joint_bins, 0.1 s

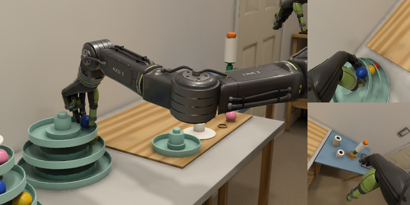R joints 95 63 -57 106 -103 97 -142, 477 -316 294, 0 0 -100, 100 0 0, 96, tips 15 -12 123, 21 106 124, 4 106 125, -13 107 122, -28 104 102. L joints 77 79 -68 79 89 -61 -4, 511 534 126, -1 0 -100, -100 4 1, 36, tips 15 -20 125, 24 -72 125, 7 -71 125, -10 -42 56, -22 -42 51. Torso joints 317. Base. Camera -483 1141 543, 73 -62 -30, -65 -76 1

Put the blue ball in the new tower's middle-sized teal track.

128 128 128 128 128 128 128 255 128 128 128 128 128 128 128 128 128 128 128 128 128 128 128 129 128 129 128 128 127 128 125 128 128 128 128 128 128 128 127 128 128 128 130 128 128 129 128 128 128 128
